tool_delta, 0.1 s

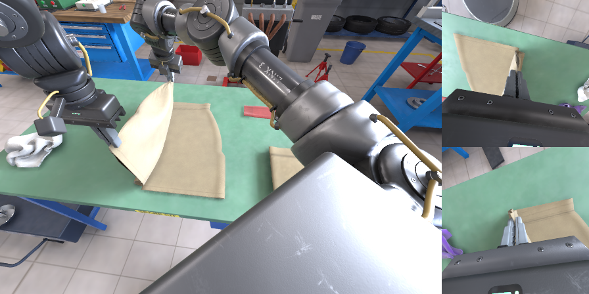R -216 386 678, -12 91 40, 98 17 -10, 4. L -255 306 257, 0 100 0, -99 0 13, 2. Base. Head -35 52. Camera 1339, 0 79 62, 100 0 0

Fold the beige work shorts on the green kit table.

R499506499502499500497 L501486502500500500498 B500500500
